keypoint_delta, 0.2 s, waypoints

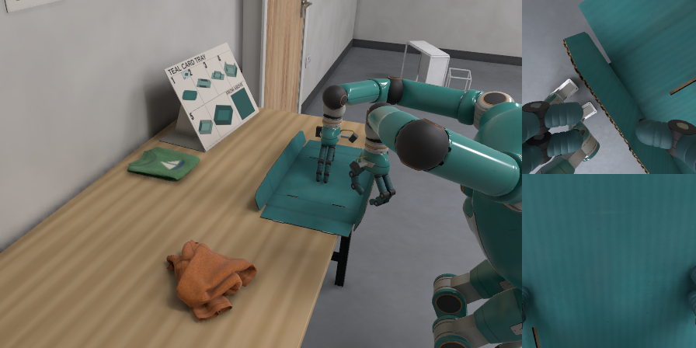R 235 730 1375, 0 100 0, -31 0 -95, 126, tips 0 -75 146, 12 74 147, -12 74 147. L 306 679 1105, -1 100 0, -56 0 83, 38, tips 0 28 129, 12 -26 130, -12 -27 130. Base. Camera 1548, 2 48 87, 100 -3 0

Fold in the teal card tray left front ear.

R500507500500500500500500500t500500500i500500500m500499500 L500500500503500497498500504t500500500i500500500m500500500 B500500500
